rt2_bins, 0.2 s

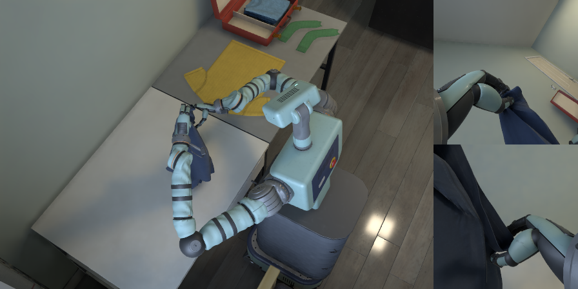R 522 65 425, 22 82 -53, 96 -10 25, 43, tips 13 11 104, 18 66 106, 4 67 105. L 467 138 632, 45 -78 -43, -22 37 -90, 1, tips 14 -37 102, 19 -51 106, 4 -50 105. Base. Camera -186 842 1955, 31 -41 -86, -85 -53 -6

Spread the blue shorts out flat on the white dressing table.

0 128 128 128 128 128 128 163 128 132 127 128 125 127 128 127 128 128 128 128 128 128 128 255 128 128 128 128 128 128 128 128 128 128 128 128
